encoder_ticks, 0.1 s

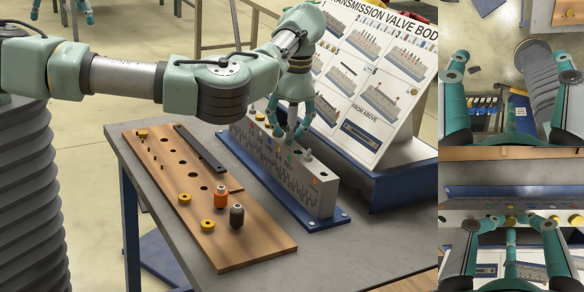R joints 79 63 -68 74 -141 124 114, 508 -517 123, 0 0 -100, 85 53 0, 24, tips 0 -20 146, 18 10 146, -17 10 146. L joints 113 30 -87 105 -109 121 -54, 439 109 281, 0 0 -100, 0 -100 0, 142, tips 0 82 147, 71 -41 147, -71 -41 147. Torso joints 377. Base. Camera -411 -1007 644, 71 52 -48, 61 -79 4
2951,2769,1270,2894,439,3464,3343,24,0,-20,146,18,10,146,-17,10,146,3329,2387,1052,3243,808,3425,1431,142,0,82,147,71,-41,147,-71,-41,147,377,0,0,2048

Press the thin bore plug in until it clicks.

2962,2771,1265,2894,436,3475,3336,14,0,-16,146,14,8,146,-14,9,146,3329,2387,1052,3243,808,3425,1431,142,0,82,147,71,-41,147,-71,-41,147,377,0,0,2048
